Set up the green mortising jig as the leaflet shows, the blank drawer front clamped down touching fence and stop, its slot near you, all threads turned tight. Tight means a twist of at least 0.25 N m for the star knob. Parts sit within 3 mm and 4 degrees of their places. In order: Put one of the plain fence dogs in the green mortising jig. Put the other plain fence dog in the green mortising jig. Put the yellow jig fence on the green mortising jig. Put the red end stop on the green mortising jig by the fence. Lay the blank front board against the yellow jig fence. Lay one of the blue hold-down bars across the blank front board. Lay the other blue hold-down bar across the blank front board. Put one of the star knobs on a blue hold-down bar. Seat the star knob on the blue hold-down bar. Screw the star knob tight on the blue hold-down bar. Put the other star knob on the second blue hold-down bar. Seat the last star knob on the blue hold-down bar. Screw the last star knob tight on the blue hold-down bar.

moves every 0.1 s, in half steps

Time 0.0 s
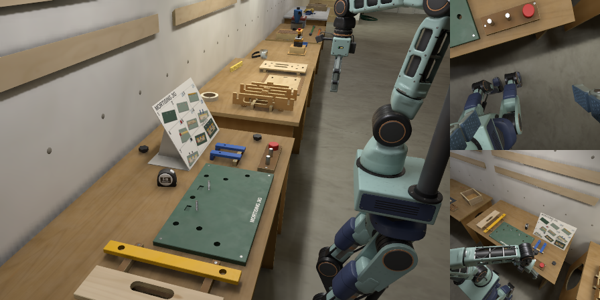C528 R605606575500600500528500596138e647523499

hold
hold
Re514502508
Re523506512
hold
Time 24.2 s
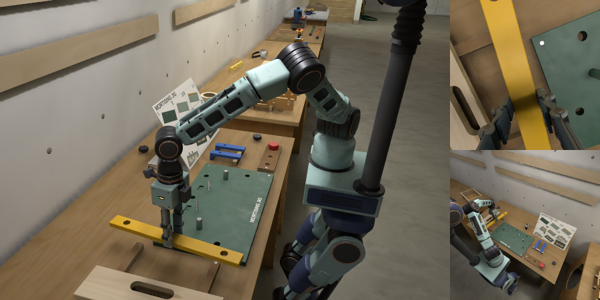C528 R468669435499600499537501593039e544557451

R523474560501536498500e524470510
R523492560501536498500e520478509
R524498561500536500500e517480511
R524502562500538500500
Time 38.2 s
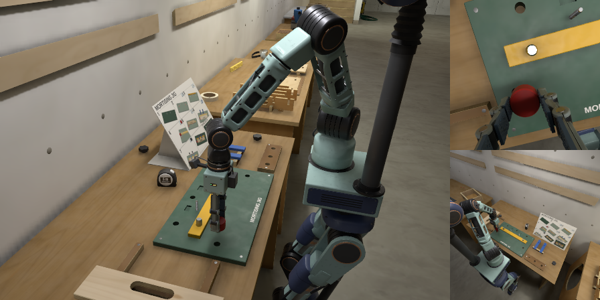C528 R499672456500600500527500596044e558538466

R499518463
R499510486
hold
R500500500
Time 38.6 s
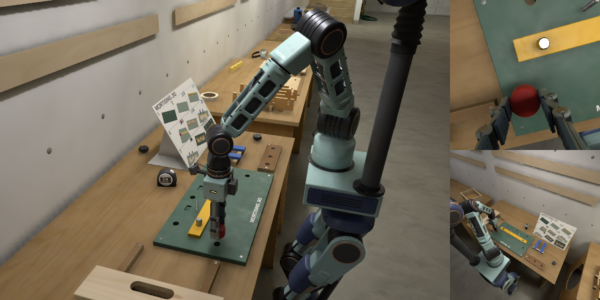C528 R499674451500600500527500596044e557539463

hold
R500502500
R499516502
R496530503500502500500
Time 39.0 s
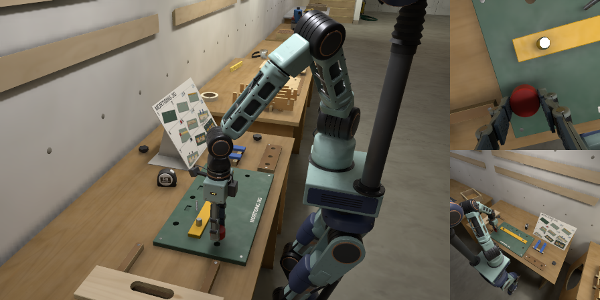C528 R499677451500600500527500596044e556540463

R496526503
R500514500
R503510499e498506492
R500512500e496508491
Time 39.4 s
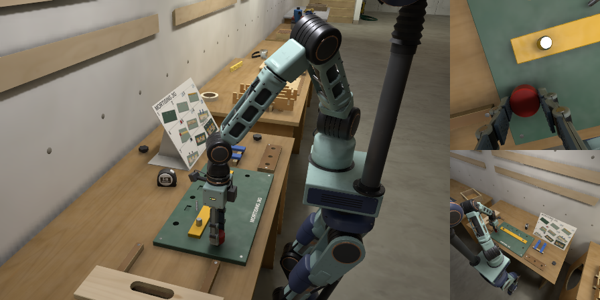C528 R498680451500600500527500596044e553542461

R500518500e492510494
R500522500e487512495
R500516500e490508497
R500510500e493506496
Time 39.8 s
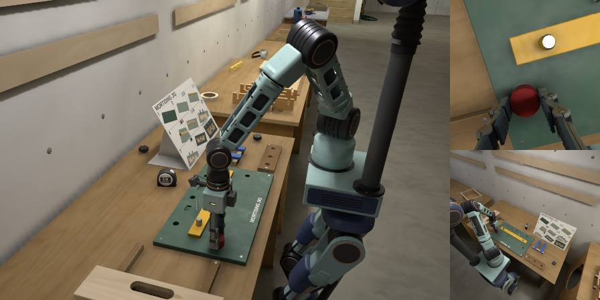C528 R498684451500600500527500596044e551545460

Re496502498
R500502500
hold
hold
R500502500500500500518
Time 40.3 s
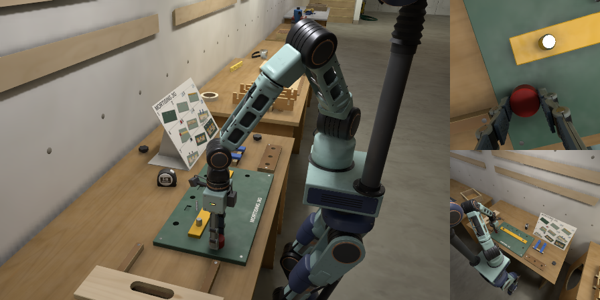C528 R498684451500600499527501596044e551545460

hold
hold
hold
hold
hold
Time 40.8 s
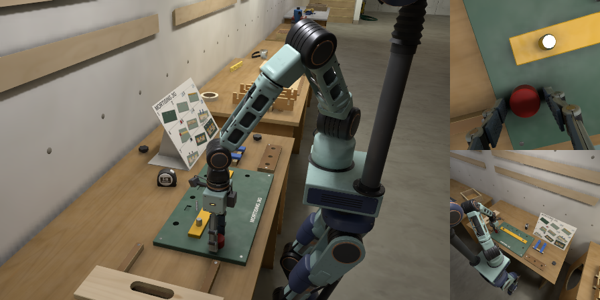C528 R498685451500600499527501596062e551545460

R500496500
R500488500
R500476500
R500468500
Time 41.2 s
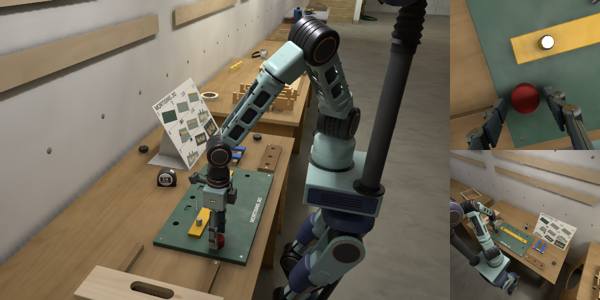C528 R498682451500600499527501596062e552543461

R496460495500500500471
R490454488
R474456473
R454466451
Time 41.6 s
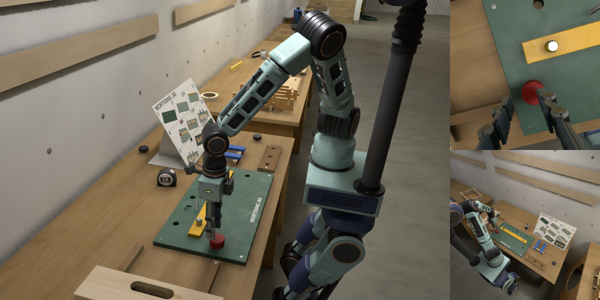C528 R496672448499600499527501596041e556540462

R440480434
R436494425e473546456
R436500425e469554456
R434502424
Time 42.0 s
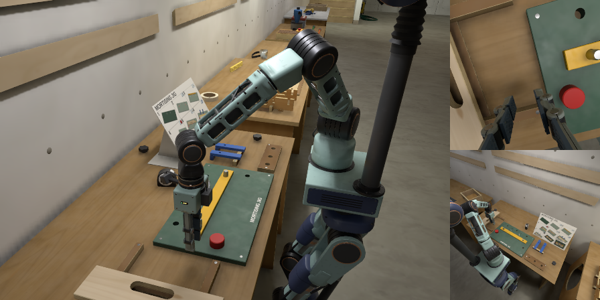C528 R480670430500600500527500596033e551550454

R433502426
R435504427
R436506428499498502500
R440510434
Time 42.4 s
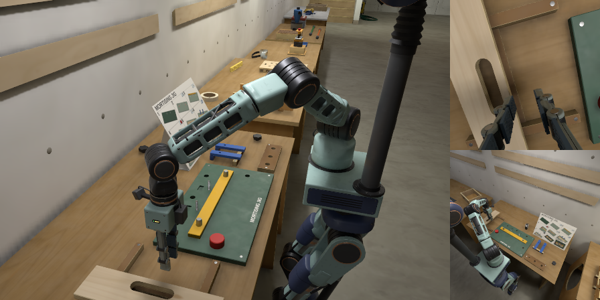C528 R466671414500600501527499596033e541564447

R452514450
R471518469
R486514484
R495506493
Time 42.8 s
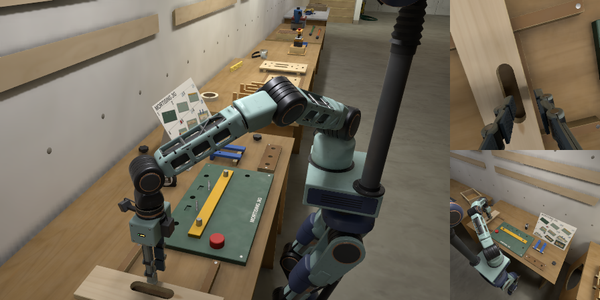C528 R461674408500600500527500596033e535575445

R498502499
hold
hold
R497512501
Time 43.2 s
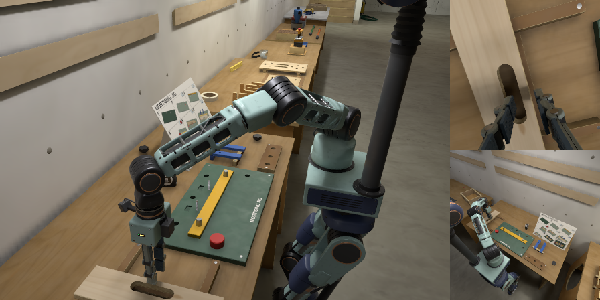C528 R461674408500600500527500596033e535575445

R495524502
R496532503
R499534502
R500530500
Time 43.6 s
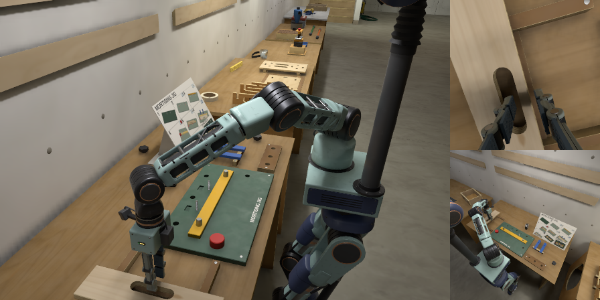C528 R460680408500600500527500596033e533578445

R500522500
R500512500
R500506500
hold
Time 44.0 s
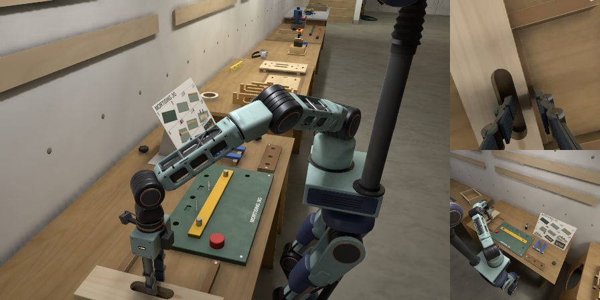C528 R460684408500600500527500596033e533580444

R500500500500502500467
hold
R500500500500500500500
hold
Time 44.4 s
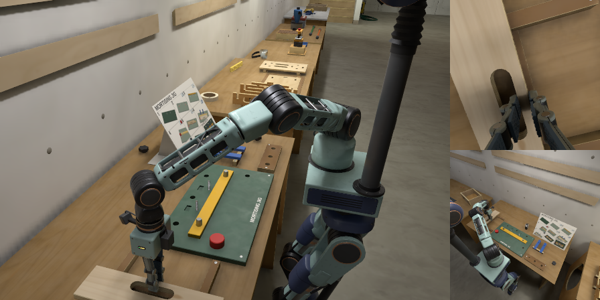C528 R460684408500600500527500596016e533580444

hold
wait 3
R500494500
R500482500
R503458504500502500500
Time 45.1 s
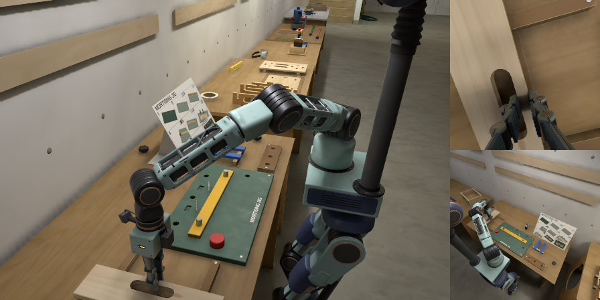C528 R460681408500600500527500596016e533579444

R508436511498506499500e520460504
R522426532497516501500e533436506
R536430551500526500500e545418517
R548448564500532500500e548420521
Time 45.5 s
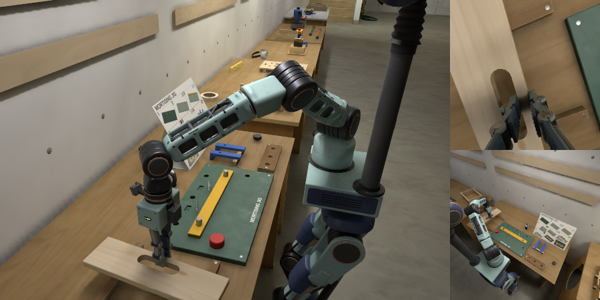C528 R464669415500600500539500592016e540566446

R549472569500534500500
R552490573501536498500
R552496573501536498500
R551500575500536500500
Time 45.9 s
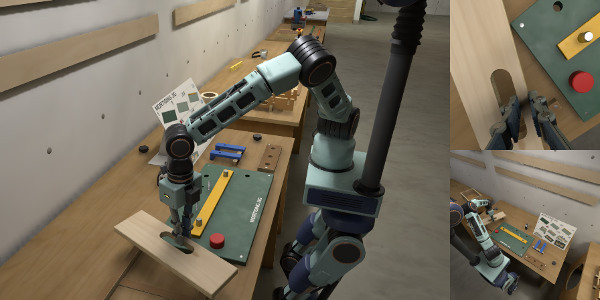C528 R477665432500600500565501576016e550553451

R552500573500536500500
R552498573501536498500
R552500573501536498500
R552500573500536500500e530470520
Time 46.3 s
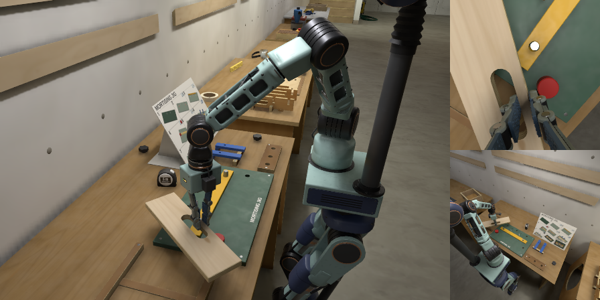C528 R488666449500600500583500555016e557544457

R552500573500536500500
R552500573500536500500
R550500572500536500500
R550500572500536500500
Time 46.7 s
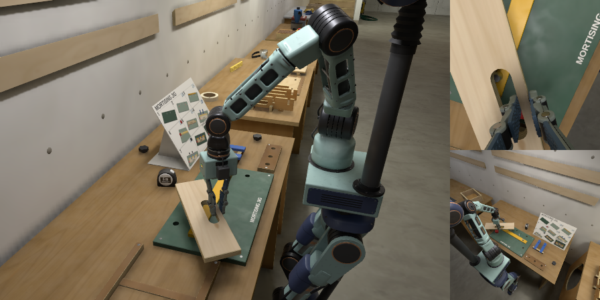C528 R498666463500600499594501533016e563537463

R552500573501536498500
R552500573501536498500
R552502573500536500500
R552502573500536500500e522482527
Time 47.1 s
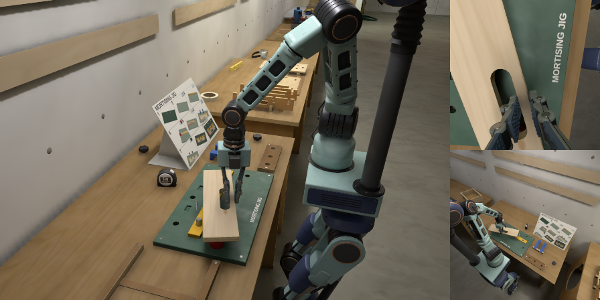C528 R511667481500600499600500502016e567532471

R552504573502536501500e518486525
R549508569503536499500
R546512563501532498500
R530514545500522500500
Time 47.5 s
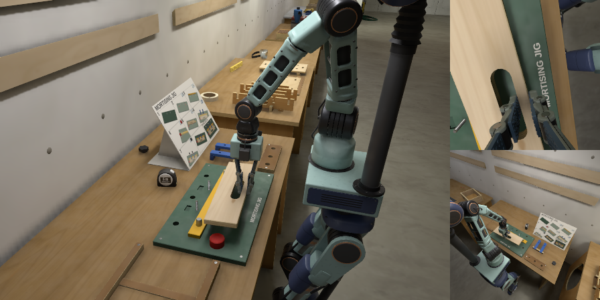C528 R520669494501600499598499479016e569529477

R519516528502514501500
R508510511
R501502503
hold
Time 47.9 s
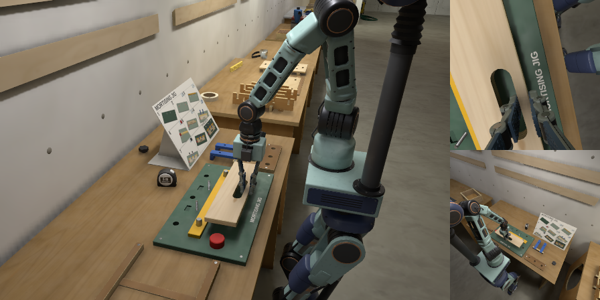C528 R522671497501600500596499473016e568529477

hold
R498510499503500504500
R497524501502500505500
R499538502
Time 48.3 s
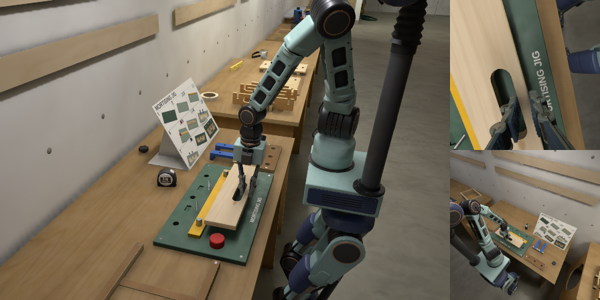C528 R522675497499600500596501473016e565530476

R499544502501500503500
R500540500
R500530500
R500518500
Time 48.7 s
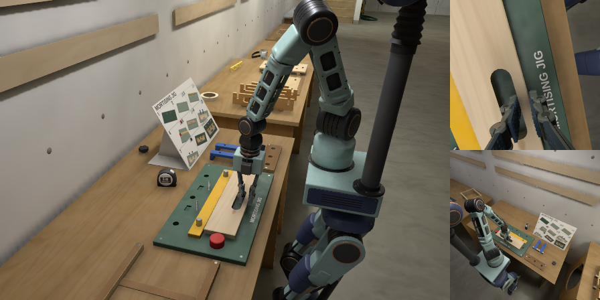C528 R522683497498600501596502473016e555534476

R500510500
R495502497
R491500495
R491500495
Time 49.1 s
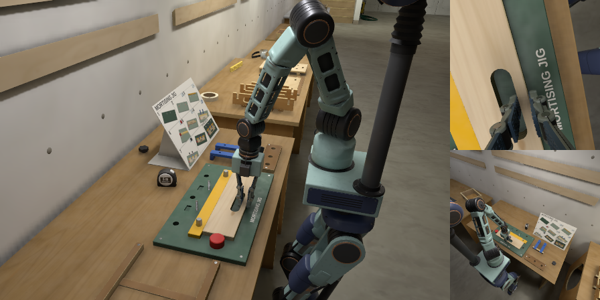C528 R521685497498600501596502473016e553535475

R493500496
hold
R495500497
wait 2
R495502497500500500513
hold
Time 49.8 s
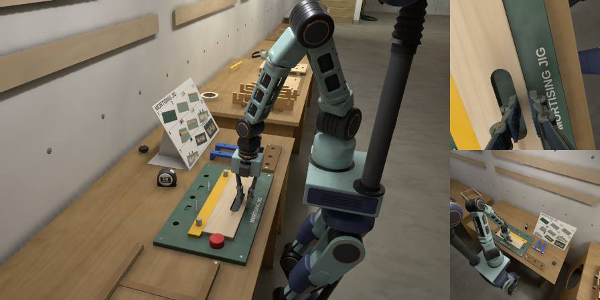C528 R521685497499600501596501473016e553536475

hold
hold
hold
hold
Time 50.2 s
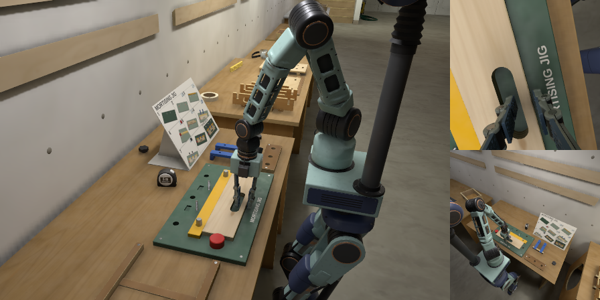C528 R520685497499600501596502473029e553536474

R500490500
R500476500
R501460503500498500523
R500446509500496500500
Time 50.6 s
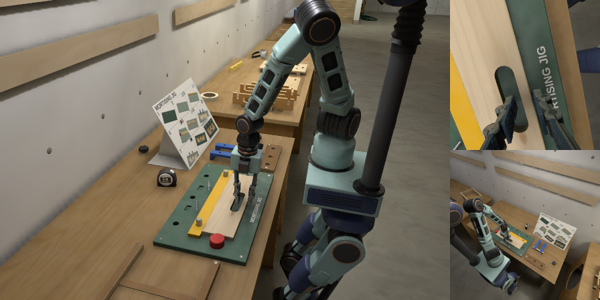C528 R520681497498600501596502473030e558533475

R497448528500490500500
R494466549500480500500
R493486569501472498500
R490496583503466499500
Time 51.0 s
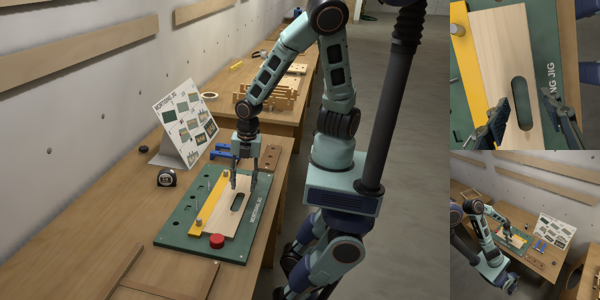C528 R519672506498600500599502487052e563529482

R489498589503462499500
R489498589501462498500e464508538
R490500587501462498500e462510537
R489500589503462499500e464510542
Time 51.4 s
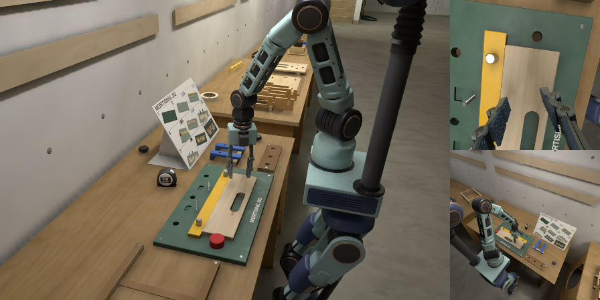C528 R517672524499600500599501512052e555530492

R491500590502462501500e467510546
R491500590500462500500
R491500590501462498500
R489500589503462499500
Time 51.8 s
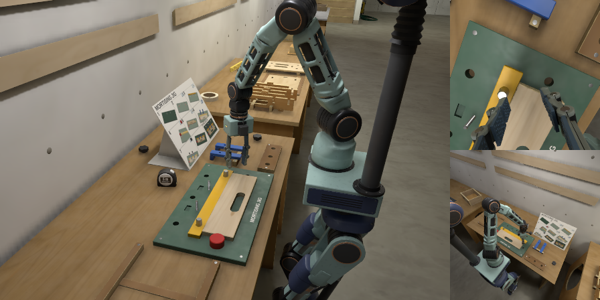C528 R514672543499600500592501540052e547533502

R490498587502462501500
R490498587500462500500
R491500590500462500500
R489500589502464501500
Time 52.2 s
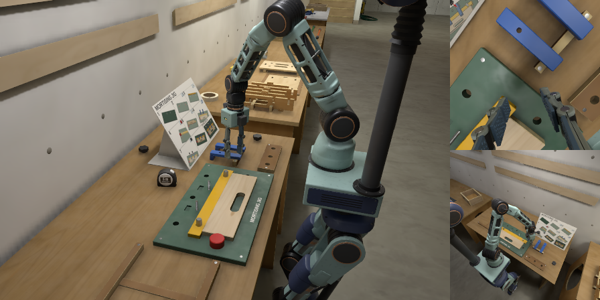C528 R512672565500600499574501567052e542537515

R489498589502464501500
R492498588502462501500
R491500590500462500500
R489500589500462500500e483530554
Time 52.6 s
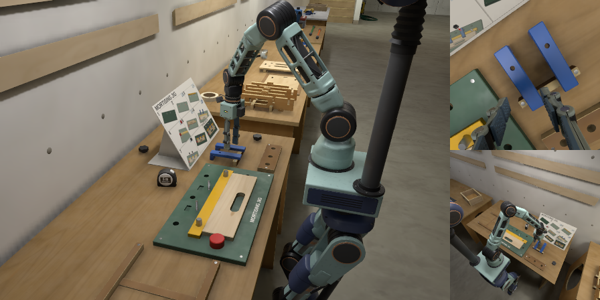C528 R510671582500600500555501584052e538542528

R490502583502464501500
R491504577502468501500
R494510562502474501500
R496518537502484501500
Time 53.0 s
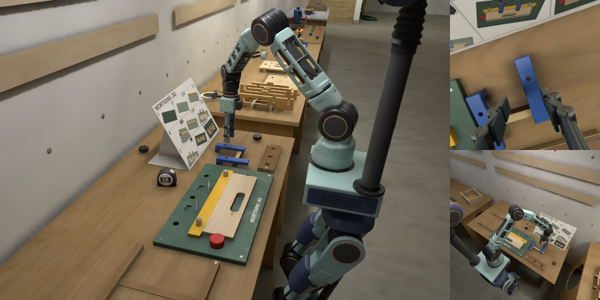C528 R507672600500600499532501595052e536549539

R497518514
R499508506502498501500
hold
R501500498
